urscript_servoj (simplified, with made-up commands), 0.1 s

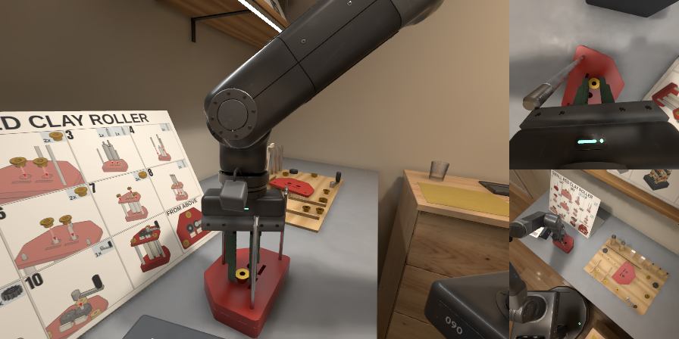R joints 12 39 91 6 51 -95, 512 -138 49, 0 9 -100, 98 -18 -2, 20. Torso joints 424. Base. Camera 561 150 291, -20 -94 -28, -98 19 4
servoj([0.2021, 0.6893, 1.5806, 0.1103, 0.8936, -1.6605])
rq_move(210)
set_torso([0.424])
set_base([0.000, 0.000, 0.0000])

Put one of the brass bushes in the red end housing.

servoj([0.2159, 0.6865, 1.5683, 0.1358, 0.9183, -1.6818])
rq_move(255)
